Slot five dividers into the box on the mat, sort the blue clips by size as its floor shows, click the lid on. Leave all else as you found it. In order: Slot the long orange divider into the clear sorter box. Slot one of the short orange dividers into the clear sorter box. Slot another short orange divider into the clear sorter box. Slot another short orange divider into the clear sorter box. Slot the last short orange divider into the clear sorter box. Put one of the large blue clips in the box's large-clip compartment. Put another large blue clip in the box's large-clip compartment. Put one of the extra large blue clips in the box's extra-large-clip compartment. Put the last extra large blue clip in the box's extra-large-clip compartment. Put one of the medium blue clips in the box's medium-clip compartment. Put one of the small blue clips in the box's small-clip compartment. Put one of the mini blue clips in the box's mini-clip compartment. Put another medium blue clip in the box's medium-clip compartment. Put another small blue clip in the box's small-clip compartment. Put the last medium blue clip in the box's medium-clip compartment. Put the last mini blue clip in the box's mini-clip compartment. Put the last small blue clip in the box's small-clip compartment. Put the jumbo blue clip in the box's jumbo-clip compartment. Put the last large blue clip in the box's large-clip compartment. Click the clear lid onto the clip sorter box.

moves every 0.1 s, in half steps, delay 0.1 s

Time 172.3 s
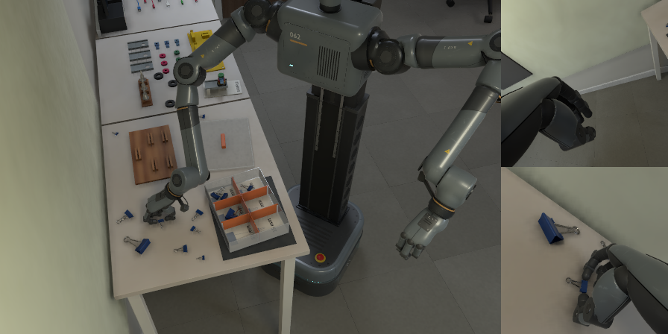C548 R416847502500600500400500492010t517528607i526564608m506544575r487540567e447747578 L604782429500600500574500568015t517469623i525437625m506437625r487459567e656683507

Ri499496501
Rt500502501i499496501
Rt500503500i499495500
Rt501500500i500499500
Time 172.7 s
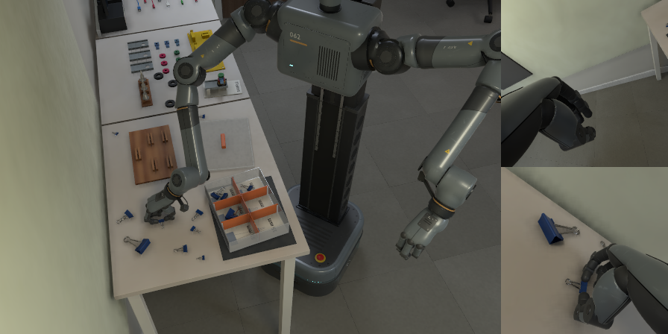C548 R416847502500600500400500492007t517529607i525561609m506544575r487540567e447747578 L604782429500600500574500568015t517469623i525437625m506437625r487459567e656683507

Rt501502499i500498498m500500497r500500498
Ri500498498r500500497
R501500503t501504499i500496499m500500497
R499488502m500500497r500500497
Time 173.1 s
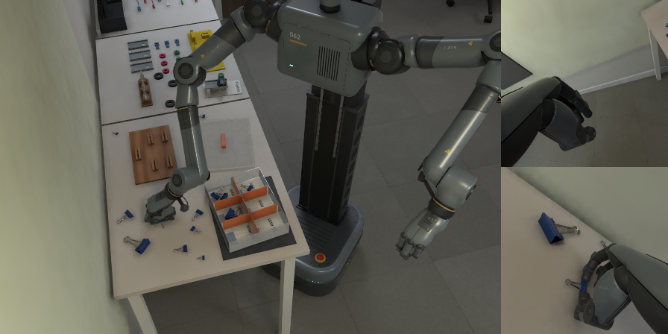C548 R416847502500600500400500492006t518529607i525560608m506544572r487540564e446747578 L604782429500600500573500568015t517469623i525437625m506437625r487459567e656683507

R500472500
R499454497t500504499m500500497r500500497e480468511
R504440500500498500500i500496498m500500497r500500497
R514432502500496500500m500500497
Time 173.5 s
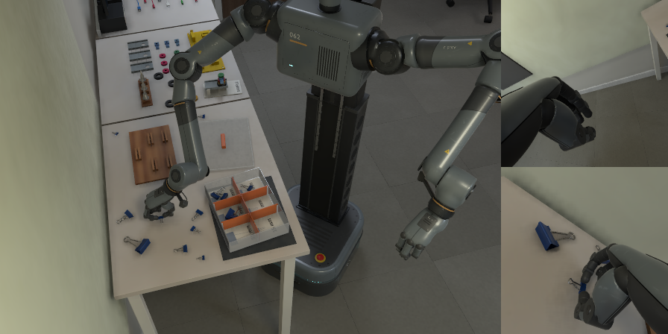C548 R416840502500600500400500492005t517530607i525559609m506544569r487540561e444743579 L603782428500600500574500568015t517469623i525437625m506437625r487459567e656683507

R537438506503490499500m500500497r500501498
R570456510507482499500
R599474514509474500500e491482511
R616490515510470502500r500501499e497492503
